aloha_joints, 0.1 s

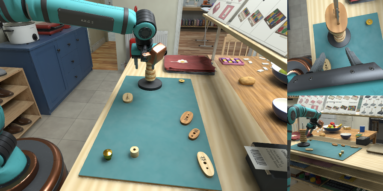R joints -7 10 91 28 75 96, 763 188 157, 4 46 -89, 100 -9 0, 65. Camera 717 -580 461, 5 85 -52, 100 -5 0
[-0.125, 0.175, 1.583, 0.482, 1.304, 1.671, 0.59]

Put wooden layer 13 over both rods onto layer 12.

[-0.093, 0.121, 1.716, 0.437, 1.271, 1.574, 0.59]
